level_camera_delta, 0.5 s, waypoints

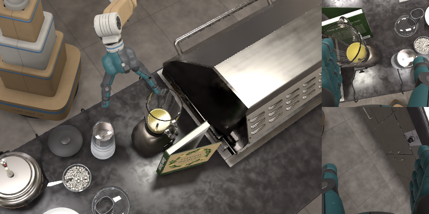R -852 1541 759, 36 89 -29, 3 -32 -95, 156, tips 0 -96 181, 43 93 184, 14 93 184, -14 93 184, -43 93 184. L 63 1332 678, 32 81 -48, -90 12 -41, 156, tips 0 94 180, 43 -91 184, 14 -91 184, -14 -91 184, -43 -91 184. Camera 1739, 12 90 42, 99 -13 0

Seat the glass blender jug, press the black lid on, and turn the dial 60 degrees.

R500500500 L326588486496526510500t500500500i500501500m500500500r500499500l500501500
